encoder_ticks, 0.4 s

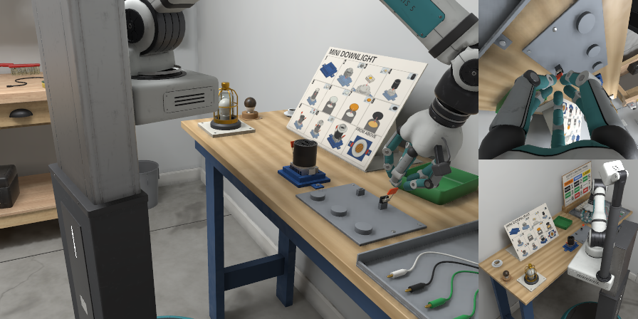R joints 66 50 80 16 72 -152, 338 -471 94, 10 43 -90, 20 87 44, 19, tips 0 -18 146, 17 -5 146, 11 14 147, -10 14 146, -17 -6 147. Torso joints 769. Base. Camera -349 -864 405, 56 75 -36, 80 -60 0
2803,2622,2955,2230,2869,322,19,0,-18,146,17,-5,146,11,14,147,-10,14,146,-17,-6,147,769,0,0,2048

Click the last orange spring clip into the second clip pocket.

2795,2638,2981,2238,2826,316,19,0,-17,146,17,-5,146,10,14,147,-10,14,146,-18,-6,147,769,0,0,2048
